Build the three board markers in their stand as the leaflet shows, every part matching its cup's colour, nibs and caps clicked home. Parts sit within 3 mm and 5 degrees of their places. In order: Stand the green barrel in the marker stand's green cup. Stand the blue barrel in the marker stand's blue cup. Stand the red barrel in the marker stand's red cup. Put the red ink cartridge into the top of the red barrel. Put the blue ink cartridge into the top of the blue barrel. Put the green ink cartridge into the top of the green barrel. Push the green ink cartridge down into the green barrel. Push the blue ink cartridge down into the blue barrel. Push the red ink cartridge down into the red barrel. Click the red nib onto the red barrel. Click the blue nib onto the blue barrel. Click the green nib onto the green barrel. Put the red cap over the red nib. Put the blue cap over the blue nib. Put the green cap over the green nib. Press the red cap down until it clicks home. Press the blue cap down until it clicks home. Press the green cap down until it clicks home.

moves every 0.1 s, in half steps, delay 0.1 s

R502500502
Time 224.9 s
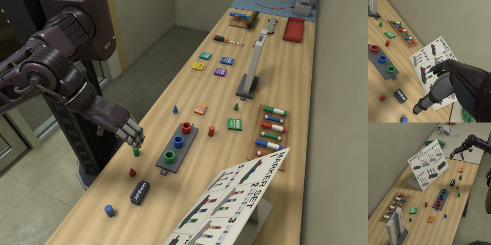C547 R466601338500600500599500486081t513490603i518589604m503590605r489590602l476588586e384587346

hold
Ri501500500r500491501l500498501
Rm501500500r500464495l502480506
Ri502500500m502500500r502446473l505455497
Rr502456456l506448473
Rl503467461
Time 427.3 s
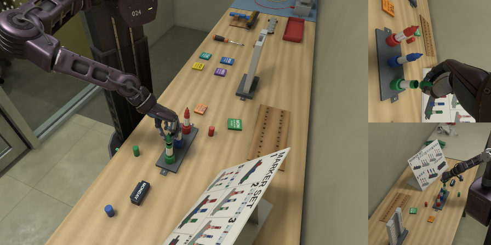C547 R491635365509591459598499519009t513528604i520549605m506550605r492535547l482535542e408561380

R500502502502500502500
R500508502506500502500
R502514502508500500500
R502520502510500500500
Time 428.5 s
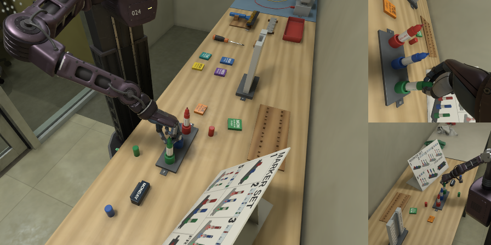C547 R491641366509593464598498519009t512528604i520549605m505550605r492535547l482535542e410564380

R498492498
R500488500
Rt501512496r499501499
hold
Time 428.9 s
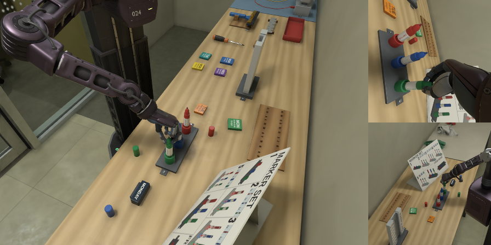C547 R491639365508593464598499519009t513528604i520549605m505550605r492535547l482535542e410562379

hold
R500498502
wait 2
R500502504
R498504504500500498500t500506498i499496499m500497499
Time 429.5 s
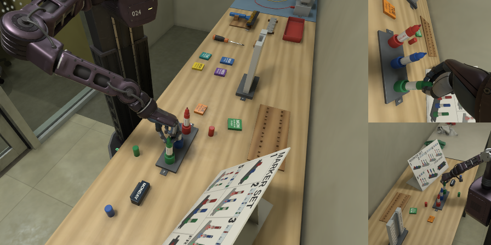C547 R491639365508593464598499519009t513528604i520549605m506550605r491536547l482535542e410562379

R498504504500500496500t500499500i500499500m500499500
R498502502t500498500i500502500m500502500
Rt500496500i500505500m500504500
R498494504t500491500i500512500m500511500r500500501l500500501
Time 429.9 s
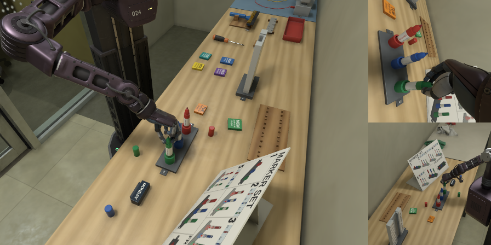C547 R491640366510593464598497519012t512525605i520550605m506551605r491536547l482535542e409563380

R498484508t500488500i500513500m500513500r500498505l500498504
R501468514t500491500m500510500r500499504l500499503
R507450520500502502500t500496500r500499506l501498505
R525444529504506508500m500501500
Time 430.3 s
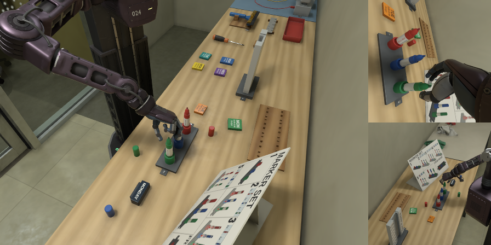C547 R491636367510593464598497519036t512515605i520563605m506564605r491535551l481534546e407562380

R550450540509512516500r500499504l501499503
R576470553511518524500r500500502e599472484
R597494564509522526500r500500501l500500501e638484488
R603518572505524520500r500500501e646504498
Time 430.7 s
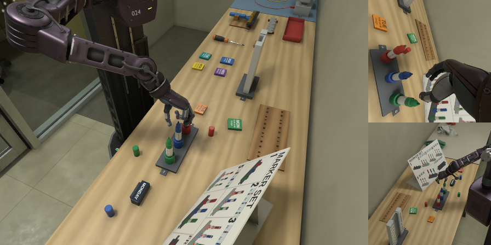C547 R500628375496595469599507510037t512515605i520564605m506564605r491534555l482532549e416556378

R602536580499524512500
R590550582492520502500l500500501
R580560585486516493500
R568566579483514487500
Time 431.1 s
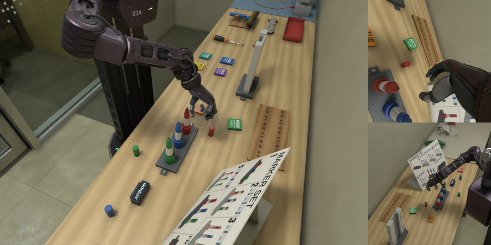C547 R519636390485594469599514496037t512515605i520564605m506564605r491534556l482532550e443560380

R559568575481512481500
R547558564483510483500e560572543
R534544547487506487500e544550536
R519526527492504490500
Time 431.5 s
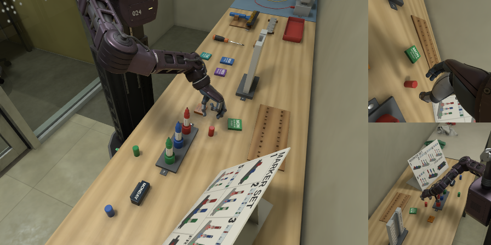C547 R530647403491591460599503487037t512515605i520564605m506564605r491534556l482532550e459576388

hold
hold
hold
R498510498t500501500
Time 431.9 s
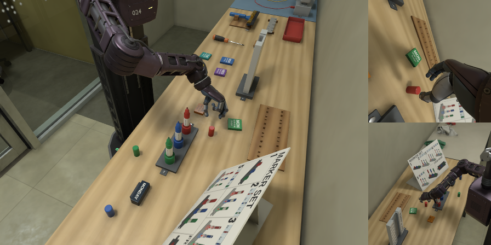C547 R531650405494590457599500485037t512515605i520564605m506564605r491534556l482532550e462579391

R500524492t501506499i499498500m500497499r500500499l501500499
R497542484t500502500m500497500r501500500l501500500
R497550478t500504500m500498500r500500499
R495550478t500499500i500501500m500501500r500500501
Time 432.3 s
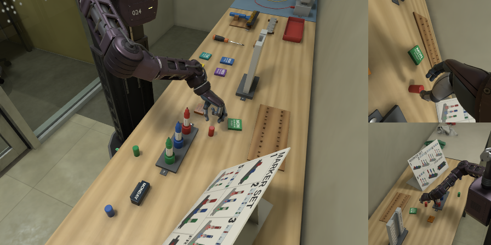C547 R531655402494590457599500485032t513518604i520562605m506562605r492534555l482532550e461582391

R497542480t500504500i500496500m500495500r499500500
R497528488t500504500
R500516494i500495500
Rt500504500i500495500m500495500
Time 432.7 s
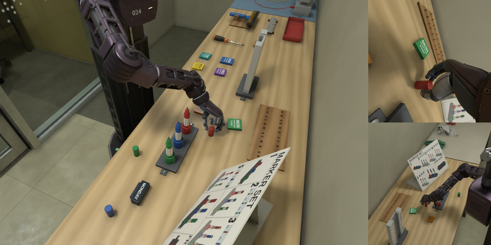C547 R530663399494590457599500486025t513521604i520559605m506558605r491534556l482532550e460587392

Rt500504500i500496500m500495500r501500500
Rt500504500i500495500m500495500
Rt500499500i500495500m499500500
R500500502t500501500i500499500m500499500
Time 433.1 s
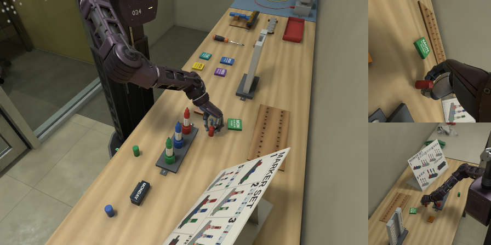C547 R530663398494590457599500486018t513523605i520554605m506554606r492534556l482532550e460587393

R500496502t500507498i500499499m500497499r500500499l500500499
R500492502t501513497i500498499m500495498r500500497l500500498
R500474502498498502500t501510497e502476490
R496452502498494502500i499496499l501500498e495460480
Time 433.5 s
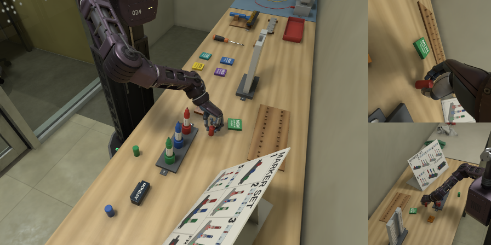C547 R530662398494590457599500486016t513525604i520554605m505553605r492534554l482532549e459587392

R488422501498484502500i499495499m500495498r499500498l501500498e483438467
R474396499496470504500t500508498r499500498e464414456
R460380500496456508500t500509498r500500498l500500498e446394450
R444372500496444508500t500510497i499494498m499494498r500500498l500500498e428380453
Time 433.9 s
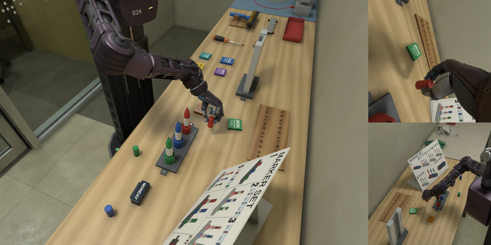C547 R527647398498589455600502499016t513525604i520554605m506553605r491534551l483532547e457576387

R430378503498440506500t501512497r500500498e404380458
R418388506502440502500r500500498l500501498
R416416510506448498500r500501498
R426460511510460496500
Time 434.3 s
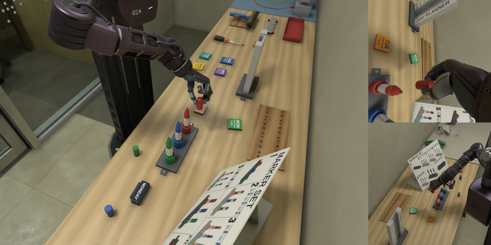C547 R514624398513589457593504537015t513525604i520554605m505553605r492534549l482533544e439554379

R446500510508472496500
R472524505506486498500
R490528502502494500500t500509497r500501499l500501499
R498518502t499507498i500496499m501496498
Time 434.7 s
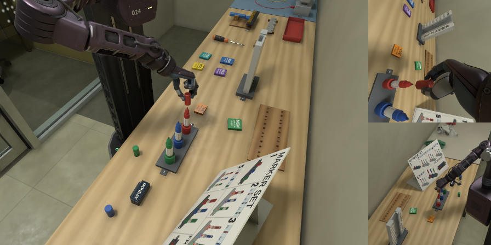C547 R505624400522590464586500551015t513525604i520554605m505553605r492535548l482533544e425550378

hold
Rl500501500
Rt500508498m500496499
hold
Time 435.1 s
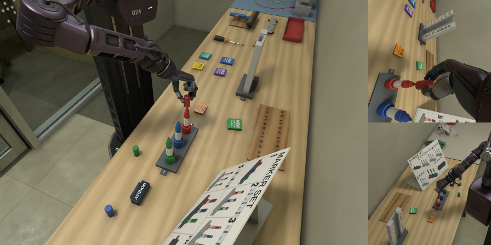C547 R505626400522591464586500552016t513525604i520554605m506553605r492535547l482535543e425552378

hold
R502498502
R504498502
hold
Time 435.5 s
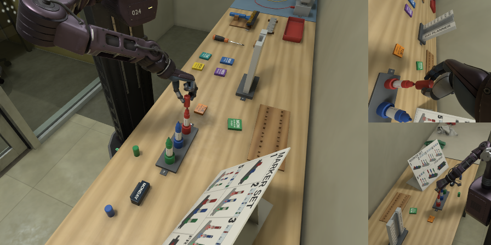C547 R505625400522591464586500552016t513525604i520554605m506553605r492536547l482535543e425552378

hold
hold
R500506502504500500500
R500512502506500500500
R500524500508500500500
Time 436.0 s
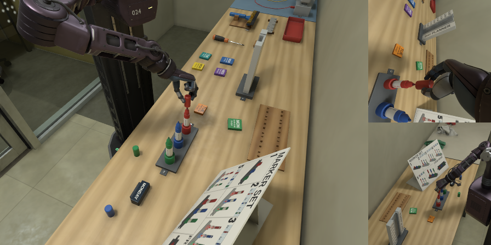C547 R506626400522591464585499552016t513525604i520554605m506553605r492536547l482535543e425552378

R502532500508500500500t502508498i499496499
R502536502506500500500
R502534502t501506498i499497499
R500526502t499502500i500499500m500499500
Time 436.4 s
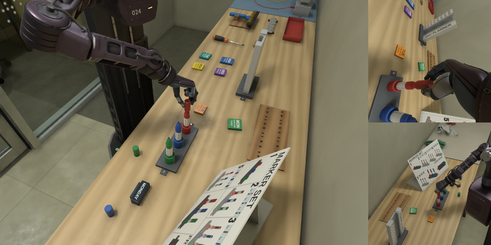C547 R506631399522592469586497552016t514525604i520554605m506553605r492536547l482535543e425556378

R500516502t499499500i500501500m500502500
R500506504t499497500i500503500m500504500
Rt499495500i500505500m500506500
Rt500491500i500510500m500510500r500500501l501498502
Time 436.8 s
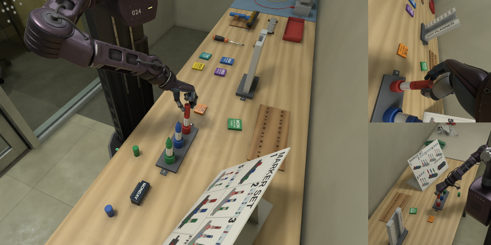C547 R506635399522592469585497552020t513523605i520555605m506555606r492536547l482535543e426559378

Rt500493500i500507500r500499505l500499502
Rm500505500r500500504l500498505
Rr500499502l500499504
R500494502r500498503l500500503
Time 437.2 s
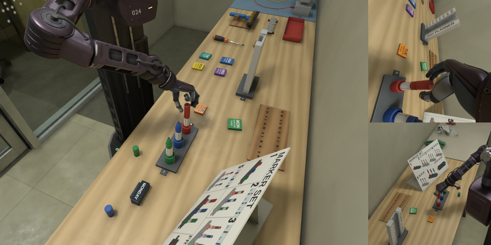C547 R506635400522592469585496552036t513515604i520564605m506564606r492535551l482534546e425559378

R498486506r500498503l500500501
R492472506500502500500r500500504l500500501
R484458501500508498500l501500502
R469454481498518494500e446482504
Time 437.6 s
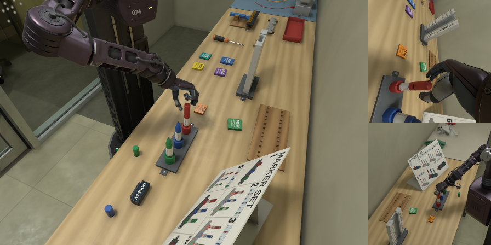C547 R505633400522593469586496551037t513515604i520564605m506564606r492533554l482533549e425558378

R452462454494532490500e416498508
R437476427491546488500
R426490407493556486500
R423504395493558488500
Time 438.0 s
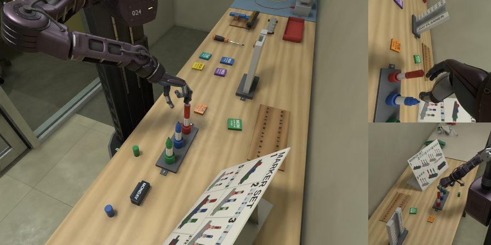C547 R497626392521590462594493534037t513515604i520564605m506564606r492534556l482533550e411557379

R425518389496556492500
R429526387498554496500
R431532387502552498500e465510518
R433538389502550500500e484504509
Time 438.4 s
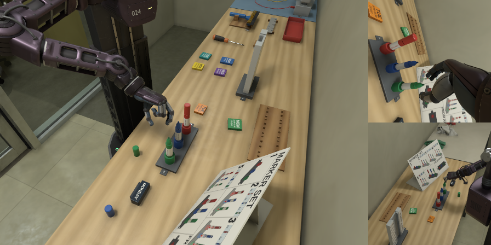C547 R482628371511588454599487498037t513515604i520564605m506564606r492534556l482533550e395562384

R435546391504548504500
R437552391504546508500
R441556390506544510500
R443556392507540512500
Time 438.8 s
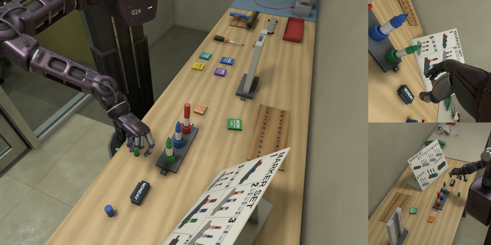C547 R468637349494590456593489466037t513515604i520564605m506564606r492534556l482533550e393563385

R445556398507538512500
R454548414505532512500
R469534437502524508500
R482520465502514506500
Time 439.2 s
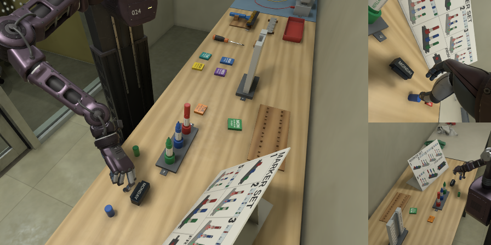C547 R457647329477590464582498443037t513515604i520564605m506564606r492534556l482533550e400566383

R493508486
Re510498496
hold
hold
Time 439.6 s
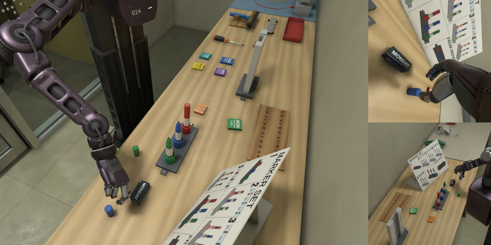C547 R454650324473590466579500438037t513515604i520564605m506564606r492534556l482533550e404567382

hold
R496508498t500501500m499499500
R490520492t500506499i500497500m499496499r500500499l500500499
R483538487t500501500i500499500m500499500l500499500
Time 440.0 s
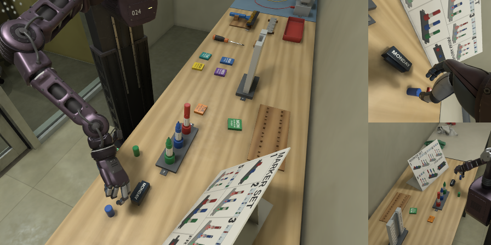C547 R454651324473590466579500438036t513515604i520564605m505564606r492534556l482533550e404567382

R481550483t500505500i500497500m500497500l500500499
R481552483t500499500i500499500m501500500l500500501
R485544485t500504499i500497499m500497499l500500499
R492528490t500503500i500496500m500495500l500500501
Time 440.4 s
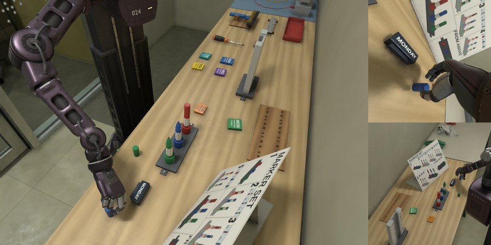C547 R450660320473590466579501438030t513518604i520561605m506561605r492534555l482533550e407573382

R496514496i500496500
Rt500502501i500497501m500496501r500500501
Rt500503500i500496500m500495500
R500498502t500504500i500495500m500494500
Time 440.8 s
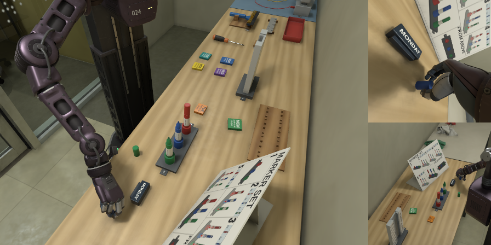C547 R449663319473590466579500438022t513522604i520557605m505556606r492534555l482533551e409576382

Rt500504500i500494500m500494500l500500499
Rt500499500i500495500m500499499
Ri500494500m500500499
Rt500506499i499499500m500496499r500500499
